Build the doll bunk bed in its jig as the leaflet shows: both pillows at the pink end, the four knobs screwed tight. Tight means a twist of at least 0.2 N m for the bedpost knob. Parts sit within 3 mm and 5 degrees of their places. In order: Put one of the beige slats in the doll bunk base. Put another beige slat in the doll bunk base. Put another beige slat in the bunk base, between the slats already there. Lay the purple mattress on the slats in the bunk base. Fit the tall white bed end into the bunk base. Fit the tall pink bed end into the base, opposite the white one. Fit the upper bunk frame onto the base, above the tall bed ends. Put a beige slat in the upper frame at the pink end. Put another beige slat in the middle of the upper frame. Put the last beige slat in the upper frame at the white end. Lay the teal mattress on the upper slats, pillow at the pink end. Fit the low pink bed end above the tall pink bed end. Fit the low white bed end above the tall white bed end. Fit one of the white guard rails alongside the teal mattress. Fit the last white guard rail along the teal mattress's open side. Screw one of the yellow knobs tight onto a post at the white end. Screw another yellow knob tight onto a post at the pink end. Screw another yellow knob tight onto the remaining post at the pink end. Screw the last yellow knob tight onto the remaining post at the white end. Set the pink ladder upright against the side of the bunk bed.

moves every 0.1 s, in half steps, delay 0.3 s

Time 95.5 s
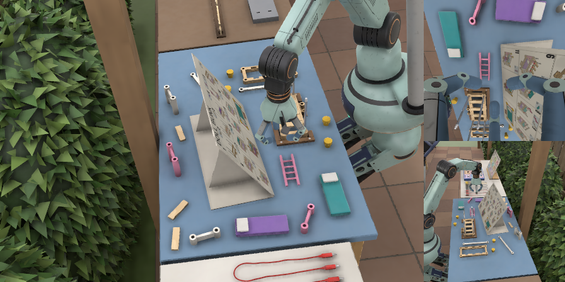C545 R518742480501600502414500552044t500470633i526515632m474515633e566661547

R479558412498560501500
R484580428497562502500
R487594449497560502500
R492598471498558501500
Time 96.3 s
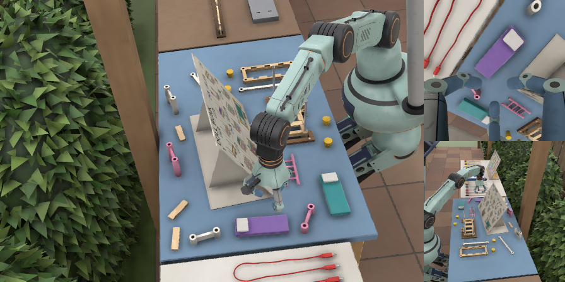C545 R511768450501600501487499599044t500470633i526515632m474515633e558695521

hold
R500500500500500500500
R500500500
hold
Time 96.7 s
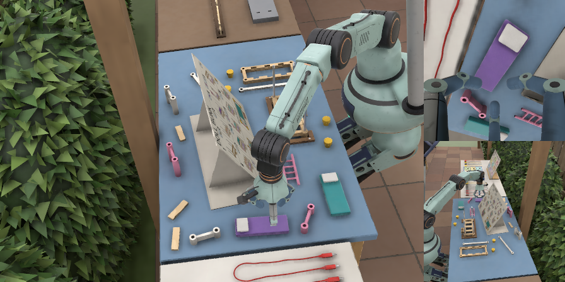C545 R511776450500600500498500600044t500470633i526515632m474515633e558697521

Rt500496502i507504506m494503506
R496504501t500490510i516509514m484509514
R490508500t500475513i518510511m482510511
R487510500i515509507m484509507
R488510502i509505502m491505502
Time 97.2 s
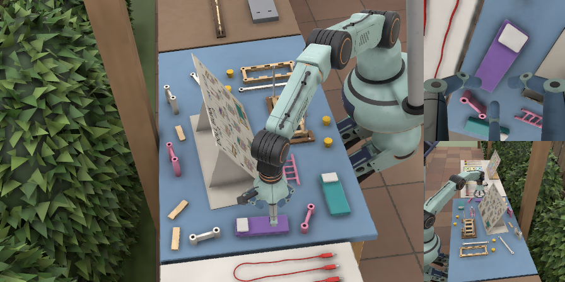C545 R511777450500600500498500600056t500466636i532519639m468519639e557697521

R491512502t500495501i505503502
R493514501
R493526501
R493536501
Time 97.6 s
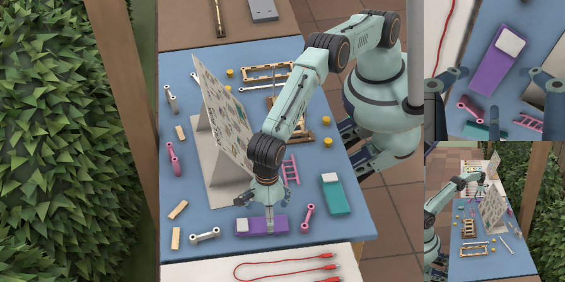C545 R508779450500600500498500600094t500445647i547527646m453527646e556700521

R496536501
R497528500
R498516501
R500506500
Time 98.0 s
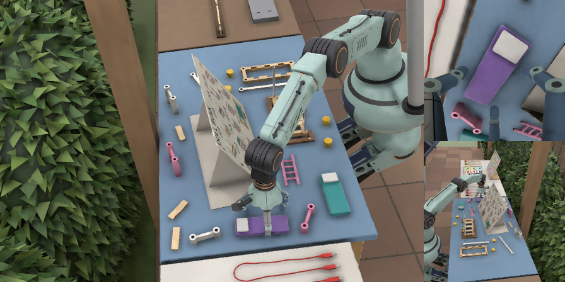C545 R507785450500600500498500600095t500444647i548528647m452528646e555703520

hold
hold
Rt500507500i495497500m506497500
Rt500513499i490494500m511494499
Rt500512498i490494499m511494498
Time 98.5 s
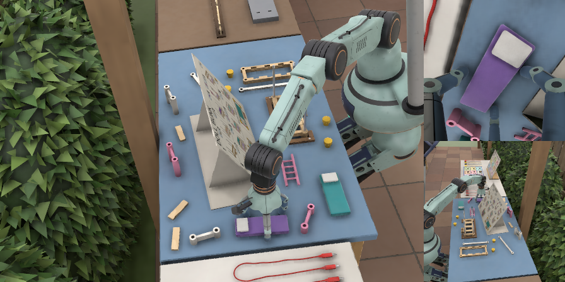C545 R507788450500600500498500600095t500444647i548528647m452528646e555705520

Rt500501500i498499500m503498500
Rt500503500i494497499m505496500
Rt500507500i491494499m508494500
Rm509494499
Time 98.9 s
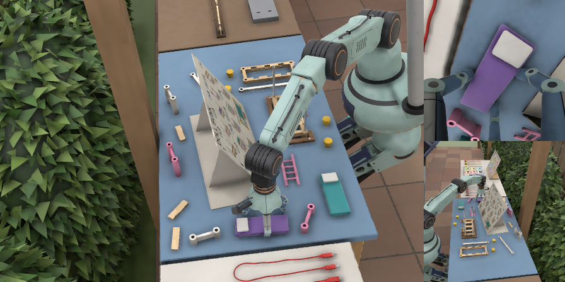C545 R507788450500600500498500600077t500454646i541524646m461523645e555704520

Rt500511499i491494499m510494499
hold
Ri494494499m506494499
Ri494493499m505493499
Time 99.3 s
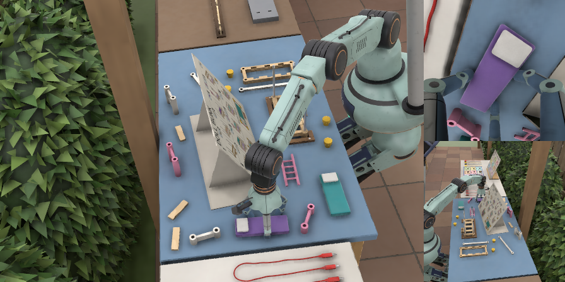C545 R507788450500600500498500600070t500454646i536522646m465522646e555704520

R500498500
R500490500
R500480500
R501462502
R504446505500498500500i495492499m505492499
R514424514500492500500
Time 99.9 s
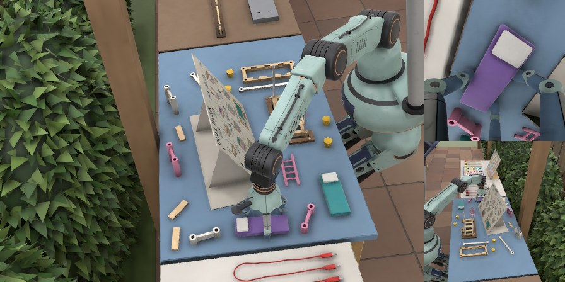C545 R507786450500600500498500600070t500455647i536522646m465522646e555704520

R527414527500484500500
R545420546500474500500
R559438561502466499500
R558450576502462499500
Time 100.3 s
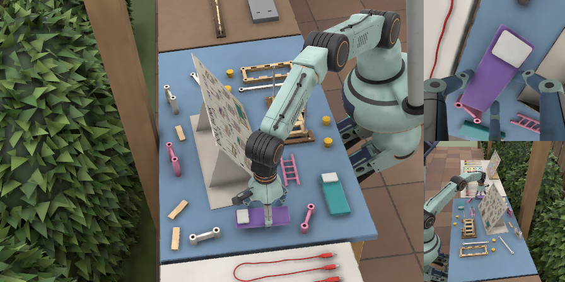C545 R509773452500600500494500600070t500454647i536522647m465521646e558691525

R547460588502460499500i496492499m504492499
R536462597502458499500
R528462603503456500500
R521464601503456500500
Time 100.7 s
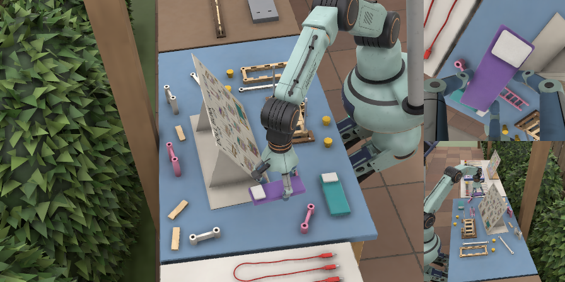C545 R521760466500600499469501595070t500454647i536522647m465521646e565668539

R517464602502456499500
R512462605502458499500
R509462608502456499500
R508464603502458499500
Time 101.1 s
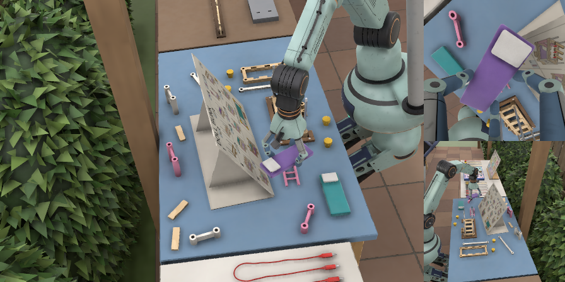C545 R526753485499600500443500582070t500454647i536521647m465521646e570656553

R507464605503456500500
R505464603504458499500
R505464603504458499500
R507464605502456499500
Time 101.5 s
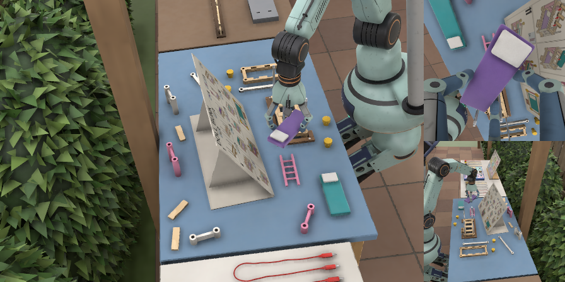C545 R529744510500600499418500557070t500454647i536521647m465521646e580644575

R506464607502456499500
R505468609503456500500
R505480603503458500500
R505516593503462500500
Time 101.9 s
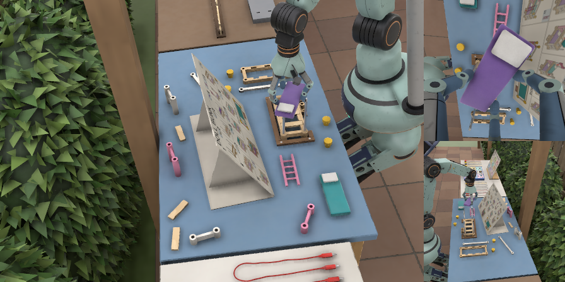C545 R531736533500600499404500527070t500454647i536521647m465521646e592639589

R503554577503468500500
R499586544503480500500
R498602517
R498608504
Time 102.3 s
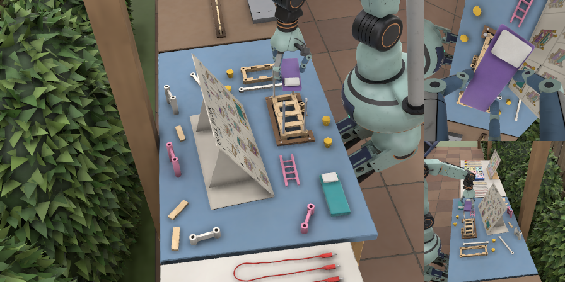C545 R533736554500600499400500498070t500454647i536521647m465521646e602638594

R498608501
R499600498500500500500
R499592498
R499570498
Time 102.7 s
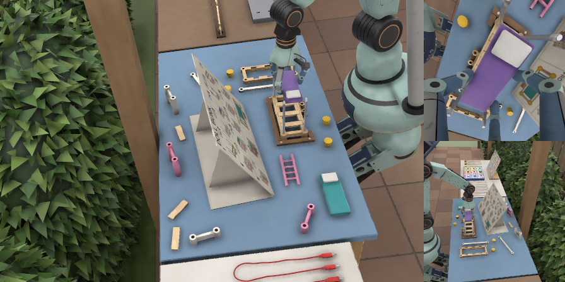C545 R533758558500600500400500492070t500454647i536521647m465521646e590640588

R500544500
R501522502
hold
R500500500
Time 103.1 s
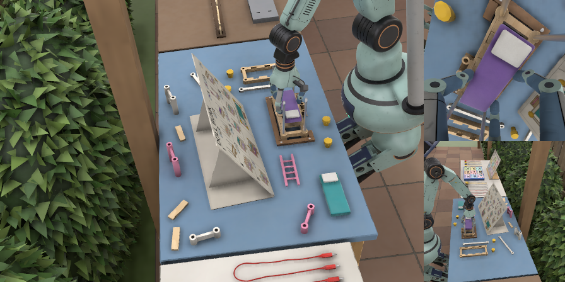C545 R533776558500600500400500492070t500454647i536521647m465521646e578644583

hold
hold
R498506501
R496510501502498499500
R496512501
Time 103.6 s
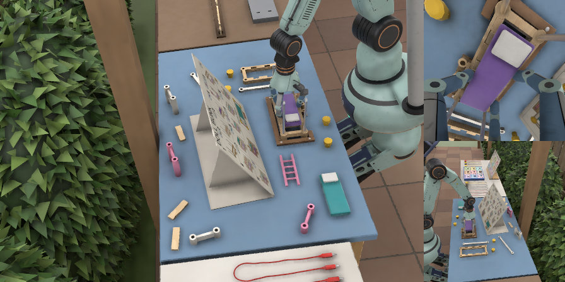C545 R533777558500600500400500492070t500454647i536521647m465521646e578644582

R498510501
hold
Ri497492499m503492498
hold
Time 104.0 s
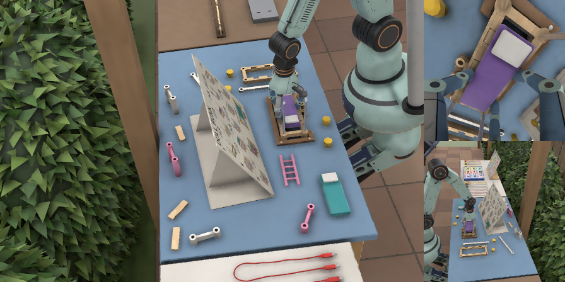C545 R532779558501600501400501491070t500454647i536521647m465521646e576645581

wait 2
Rt500508499i497495499m503495499
Rt500503500i499498500m501498500
Rt500499500i501500500m499501501
Rt500497500i503501500m497501501
Rt500495500i505502500m495502500
Rt500493500i509504500m490505500
Rt500496500i508504500m491504500
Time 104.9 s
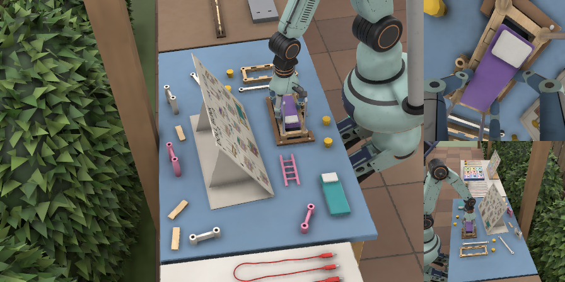C545 R532780558501600501400501492073t500452647i537522647m464522647e575645581

Rm494503500
Ri502501500
hold
R499498498
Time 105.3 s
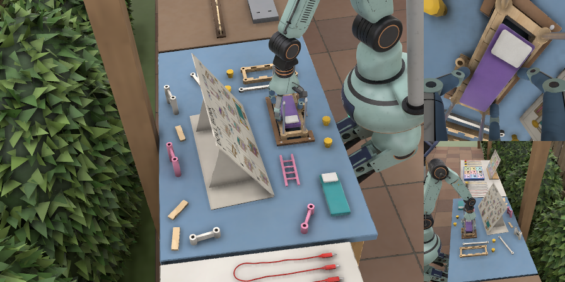C545 R533780558501600501400501492090t500446647i545526647m455526647e575645581

R499496498
R500494500
R500480500
R500468500
R500464500
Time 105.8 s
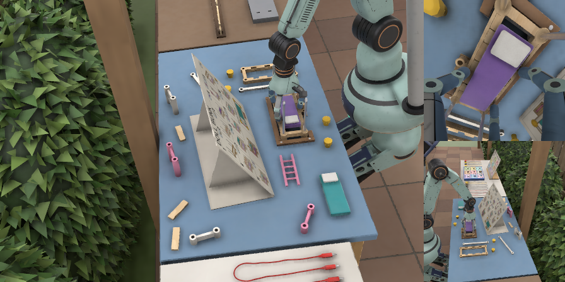C545 R532779558501600501400501491090t500446647i546527647m454526647e576645581

R500466500
R500480500
hold
R500500500
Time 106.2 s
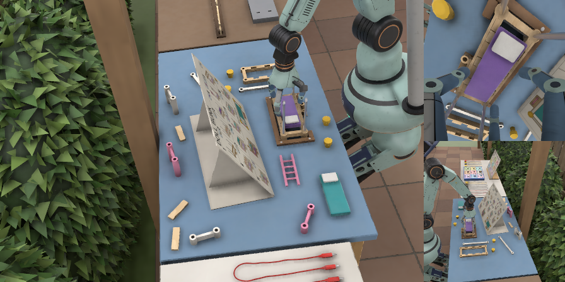C545 R532772558500600501400500491090t500446647i546527647m454526647e582642584

hold
R500496500t500506500i495497500m505497500
R500482500t500512497i490494496m510494496
R500462500t500512496i490494495m510494495
R501436502t500511492i490494491m510494491
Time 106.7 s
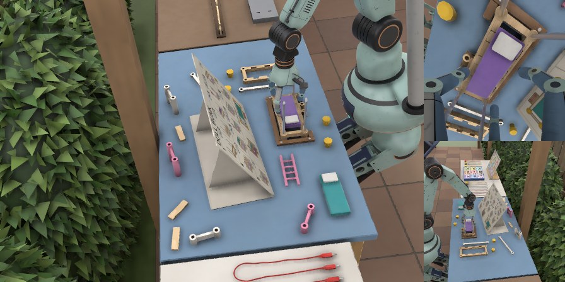C545 R533771558501600501400501491090t500447647i546526647m454526647e582642585

R500414503500502500500t500511490i488493489m512493489
R495402504500506500500t500513490i489494491m511494491
R486400511499512498500i491495495m509495495
R467418529500530497500i498499498m502499498
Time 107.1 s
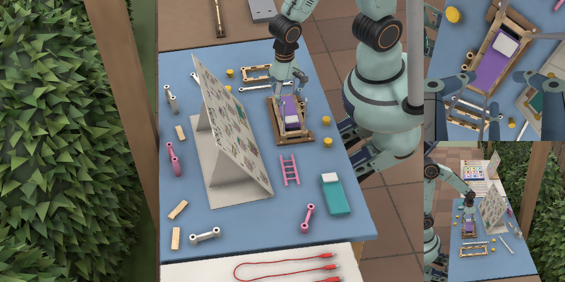C545 R532760558500600501400500492060t500461641i533519640m467519640e592639589

R449446545502548499500i497498499m503498499
R437476553502560499500t500502500
R435500557500562500500t500494503i496497498m504497498
R435514557501560502500t500501500i499499500m501499500
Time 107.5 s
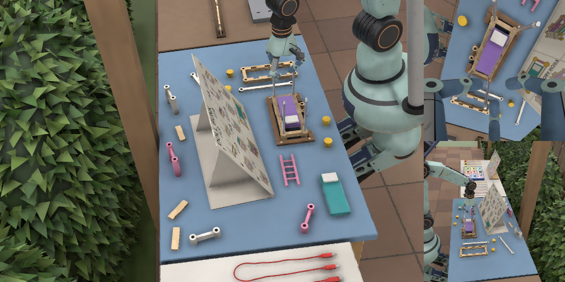C545 R529743561501600500400501503039t500473633i524514633m476514633e599638592

R434518558501562502500t500502499
R432520556501564502500t500505498m499501501
R434520555501562502500
R434518555501560502500
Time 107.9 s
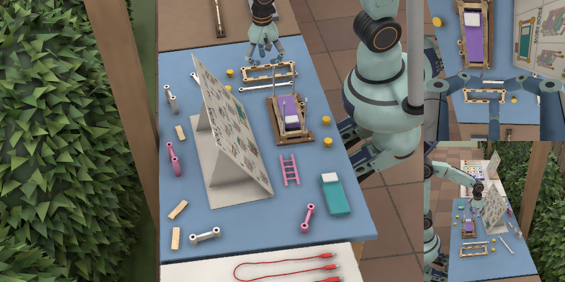C545 R516741573501600500411501546036t500470635i521512632m479512632e592639589

R432520556501562502500
R430520553501562502500
R429520546501560502500
R426522541501562502500
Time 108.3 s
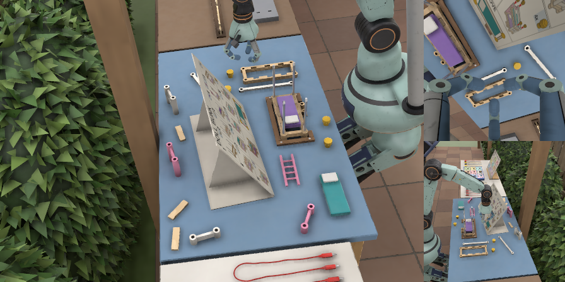C545 R500745587501600499447501585034t500475633i522512632m478512632e575644589

R423524535501562502500
R419524526501562502500
R416524516501562502500
R414524502501562502500
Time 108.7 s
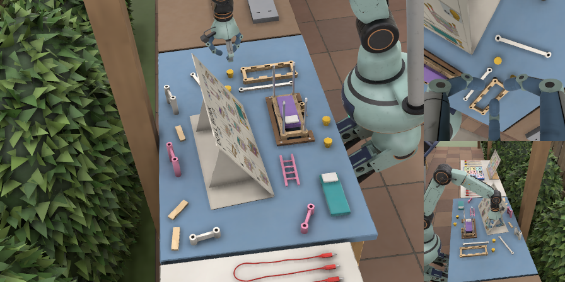C545 R484750597501600499490501600034t500475633i522512632m478512632e561652591

R416524488501562502500
R421522468500562503500
R425520455500560503500
R429520446501562502500
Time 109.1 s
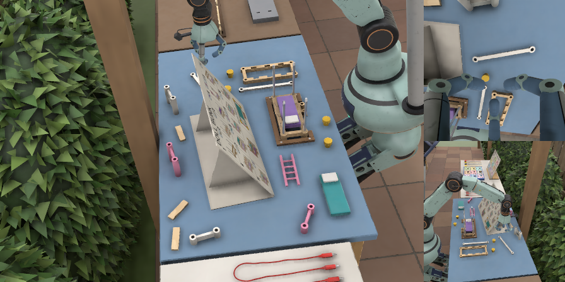C545 R466755600501600500536500593034t500475633i522512632m478512632e545664593

R434524446501562502500
R438526447500558503500
R443530454500552503500
R461532470500536500500
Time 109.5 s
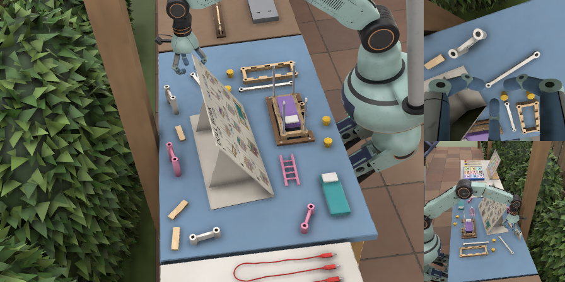C545 R450759591501600500574499567034t500475633i522512632m478513632e533678589

R478530482500520500500
R492518493
R499506498
R500500500
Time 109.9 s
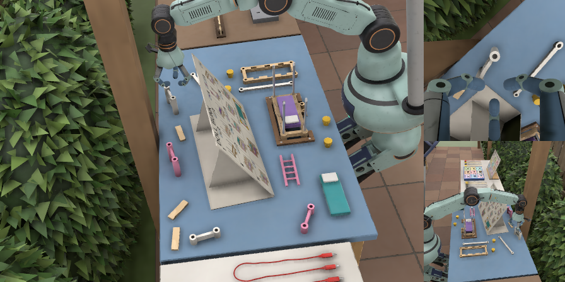C545 R440766582501600500592499540034t500475633i522512632m478513632e525692585

hold
R498502501
R491510502
R485522504498498501500
R485538504
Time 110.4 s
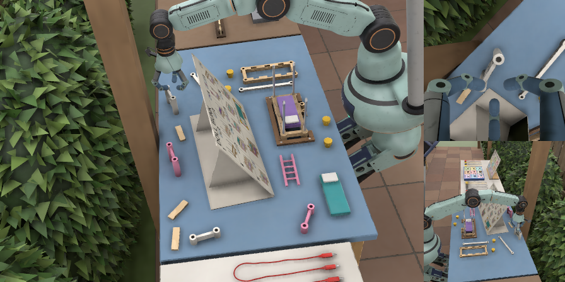C545 R439767582500600500592500538034t500475633i522512632m478513632e525693585

R490546503500498500500
R494540502
R498526501
R500514500
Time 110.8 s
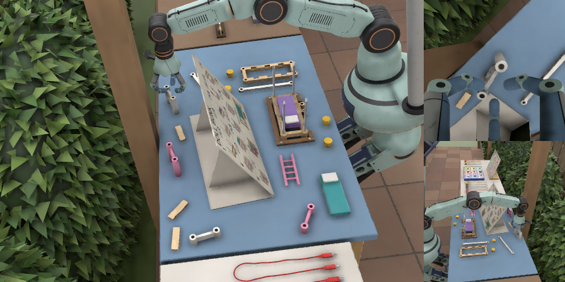C545 R437773583500600500592500539034t500475633i522512632m478513632e522699586

hold
hold
hold
Rt500504500i496498500m504498500
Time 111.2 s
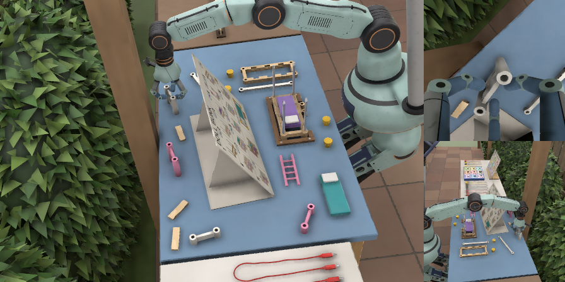C545 R436778583500600500592500540034t500475633i522512632m478513632e522701586

hold
Rt500504500i496498500m504498500
Rt500504500i496498500m504497500
Ri496498500m504497500
Rt500503500i496498500m504497500
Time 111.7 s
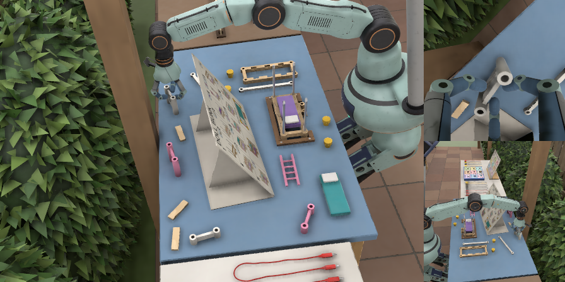C545 R436778583500600500592500540027t500478633i519511632m481511633e522701586

Rt500504500i496498500m504498500
Rt500504500i496498500m505498500
Rt500504500i496498500m505498500
Rt500504500i496497500m504497500
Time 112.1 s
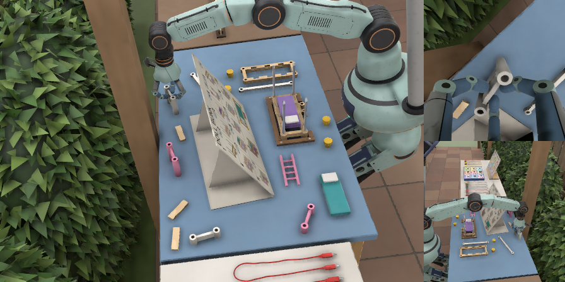C545 R436778583500600500592500540017t500483633i514508632m486508633e522701586

Rt500499500i496497500m500499500
Ri496497500
Ri495497499m499500499
Ri495497499
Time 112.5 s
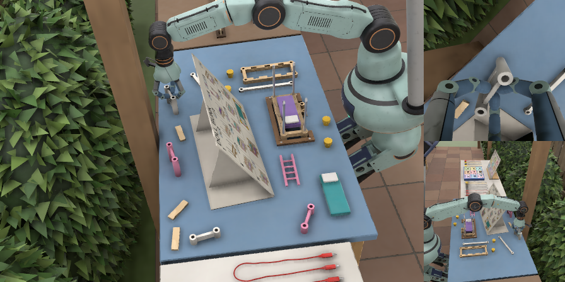C545 R436778583500600500592500540010t500485634i510506633m490506633e522701586

Rt500502499i499499499m501499499
Rt500506496i496496495m506496496
Rt500510494i492494491m511494492
Rt500511493i488492489m513493490
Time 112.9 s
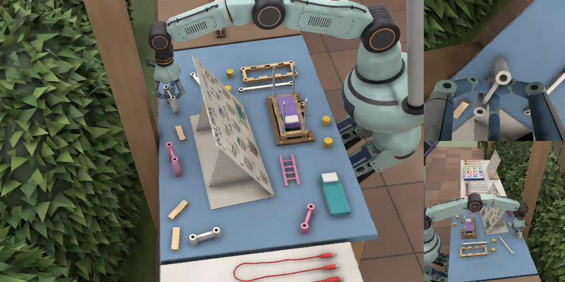C545 R436778583500600500592500540009t500483633i506505633m489506632e522701586

R500498500i489491490m510493492
R503490500i490491491m510493492
R507482502
R519474505500494500500
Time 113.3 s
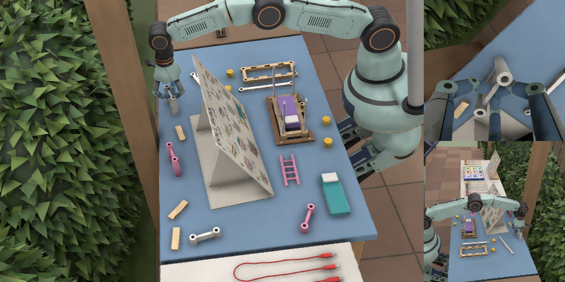C545 R436778583500600500592500540004t500485632i505505631m493505630e522701586

R533466509500486500500
R556458516502478499500
R577452520502472499500
R587452523500470497500
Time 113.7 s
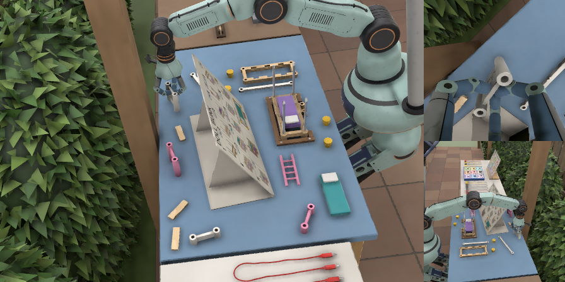C545 R440773584500600500590500544004t500485632i505505631m493505631e525692586

R591454525500470497500
R593456523500468497500
R594454522502468499500
R593454518502468499500i491490492
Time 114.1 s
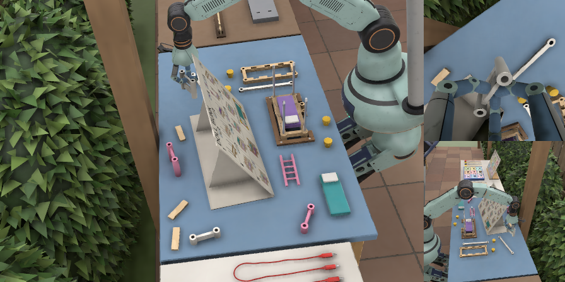C545 R458763588500600501578500562004t500485632i505505631m493505631e540670588

R595454514500468497500
R595456506502468496500
R594456502502468496500
R596454498500468497500
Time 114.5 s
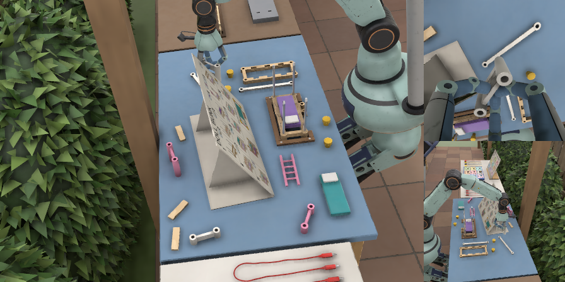C545 R479753592500600501561499579004t500485632i505505632m493505631e558654590

R596454492500468497500
R596454485502468499500
R592454481502468499500
R591454476502468496500
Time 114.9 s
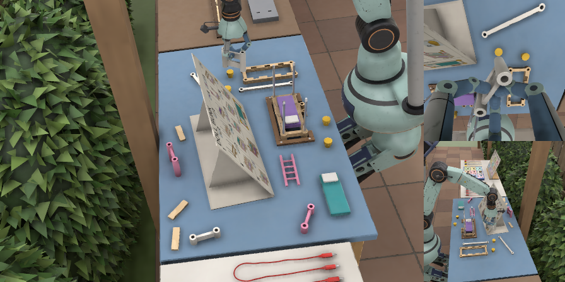C545 R499744592500600502541498591004t500485632i505505632m493505631e578643589

R591456473502468496500
R593458469500468497500
R590466472500470497500i492489491
R584484474500472497500
